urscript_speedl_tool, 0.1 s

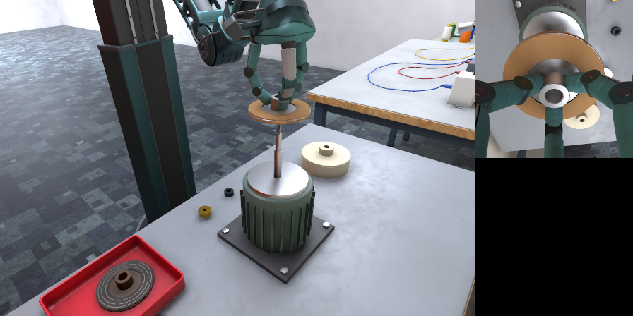R 63 181 482, 0 100 0, -14 0 99, 24, tips 0 -20 152, 18 10 152, -17 10 152. Base. Camera 1224, -2 53 85, 100 5 0

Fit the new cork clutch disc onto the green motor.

speedl(in_tool([-0.003, -0.001, 0.061, 0.00, 0.00, 0.00]), a=5)
rq_move(240)
set_thumb([0.000, 0.000, 0.000])
set_index([0.000, 0.000, 0.000])
set_middle([0.000, 0.000, 0.000])
set_base([0.000, 0.000, 0.00])
